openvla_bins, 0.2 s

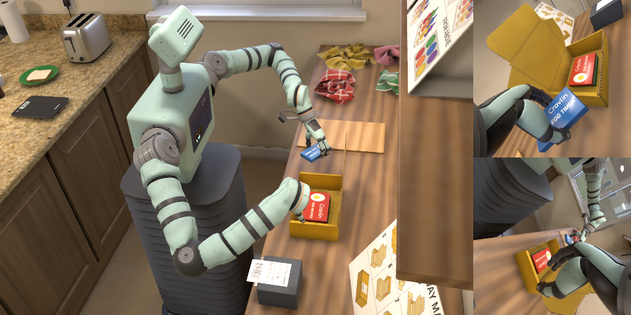R 181 159 1304, 36 70 61, -6 -63 77, 32, tips 13 17 104, 18 62 105, 4 61 105. L 277 -24 1615, 10 76 64, -62 -45 64, 50, tips 13 -9 105, 17 -71 105, 3 -72 105. Base. Camera 1162, -11 -76 -64

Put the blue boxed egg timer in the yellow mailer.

128 128 128 128 128 128 101 128 128 128 128 128 128 128 128 128 129 143 110 124 107 110 111 128 128 128 128 128 128 128 128 128 128 128 128
